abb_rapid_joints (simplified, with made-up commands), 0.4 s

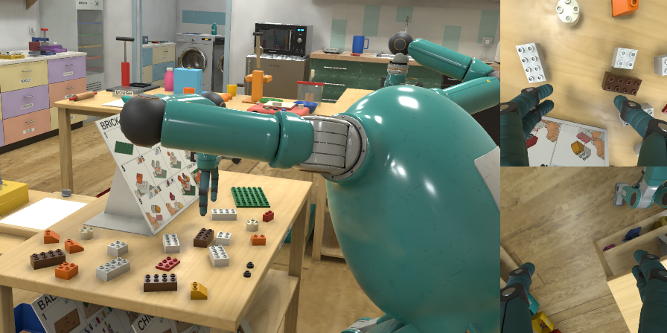R joints 129 145 -73 130 117 -107 -72, 248 -462 943, 0 1 -100, 0 100 1, 126, tips 0 -75 146, 12 74 147, -12 74 147. L joints 112 76 -74 127 -85 85 -159, 429 176 795, 1 0 -100, -56 83 -1, 80, tips 0 49 145, 12 -48 147, -12 -48 147. Torso joints 313. Base. Camera -402 1117 1251, 58 -77 -28, -79 -61 5
T_ROB_R: MoveAbsJ [129.0,144.7,-72.9,130.1,117.0,-106.9,-72.0], v10, fine, tool0;
T_ROB_R: g_MoveTo 126.1;
T_ROB_R: Set_thumb [0.0,-74.9,145.6];
T_ROB_R: Set_index [11.5,73.6,146.7];
T_ROB_R: Set_middle [-11.5,73.6,146.7];
T_ROB_L: MoveAbsJ [112.4,75.7,-73.7,126.8,-85.2,85.3,-159.3], v10, fine, tool0;
T_ROB_L: g_MoveTo 80.2;
T_ROB_L: Set_thumb [0.0,49.4,145.4];
T_ROB_L: Set_index [11.5,-47.9,146.7];
T_ROB_L: Set_middle [-11.5,-48.0,146.7];
Set_torso [313.2];
Set_base [0.0,0.0,0.0];

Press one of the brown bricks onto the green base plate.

T_ROB_R: MoveAbsJ [129.0,144.8,-73.0,130.1,117.0,-106.8,-72.0], v10, fine, tool0;
T_ROB_L: MoveAbsJ [112.7,80.5,-75.0,130.5,-84.6,83.9,-134.8], v80, fine, tool0;
T_ROB_L: Set_thumb [0.0,49.9,145.1];
Set_base [-0.2,0.1,0.0];
